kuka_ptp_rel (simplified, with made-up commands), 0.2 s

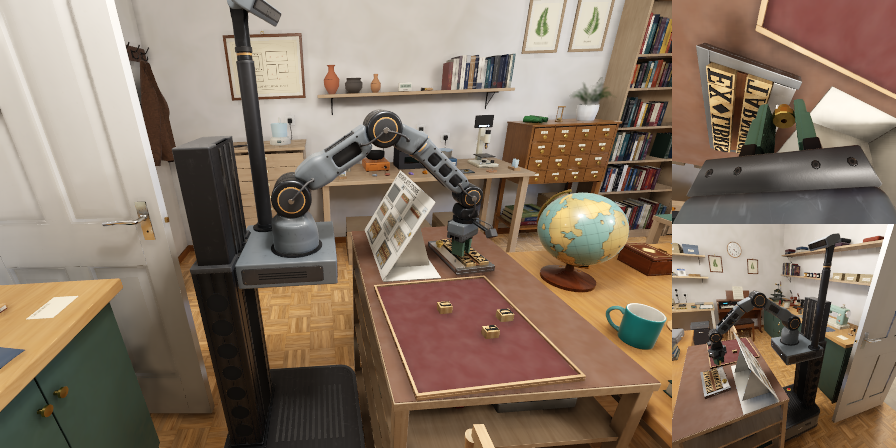R joints -2 50 84 -1 46 56, 591 18 83, 1 -1 -100, -80 -60 0, 26. Torso joints 578. Base. Camera 153 -907 574, 3 93 -38, 100 -5 -3

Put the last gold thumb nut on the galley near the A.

PTP_REL {A1 -2.21, A2 0.29, A3 -0.02, A4 -0.03, A5 -0.26, A6 2.23}
GRIP(15.5)
